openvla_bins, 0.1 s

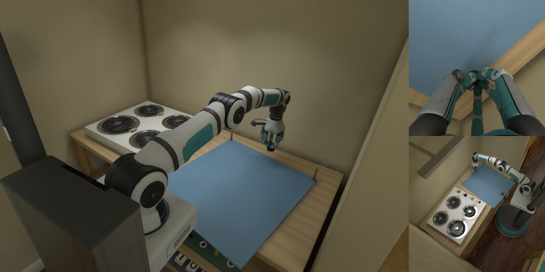R 323 42 1212, -3 84 54, 81 -30 51, 8, tips 0 -10 145, 14 -4 144, 6 9 146, -7 14 144, -13 -6 144. Base. Camera 761, 2 -86 -51

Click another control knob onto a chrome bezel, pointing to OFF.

126 124 127 128 101 111 0 128 128 128 128 128 128 128 128 128 128 128 128 128 128 128 128 128 128
